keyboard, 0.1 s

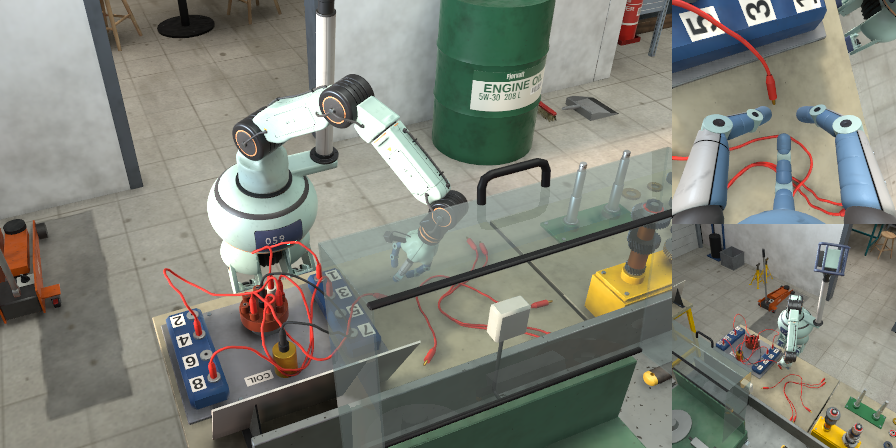R 134 1175 1343, -40 90 19, 44 1 90, 34, tips 0 -25 146, 21 13 147, -21 12 147. Base. Camera 1280, -2 60 80, 100 3 0

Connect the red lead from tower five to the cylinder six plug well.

> d1 f3 w1 q8 j2
